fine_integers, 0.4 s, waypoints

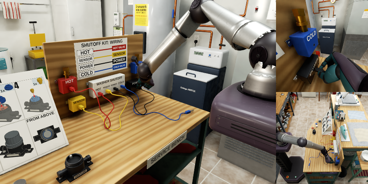R 706 -177 62, 64 0 -77, 0 -100 0, 0, tips 15 36 124, 16 57 125, 7 45 63, -10 43 56, -22 41 51. Base. Camera -41 624 467, 64 -67 -37, -72 -69 2
70648,-17675,6187,29531,-22,10590,5,1452,3596,12362,1587,5735,12537,655,4467,6289,-1033,4283,5597,-2209,4146,5067,0,0,0

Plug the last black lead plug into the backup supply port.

71579,-17219,6208,29558,104,10677,24,1936,6261,11189,2145,2906,11137,647,4464,6362,-1030,4292,5578,-2129,4064,5215,12,-28,8
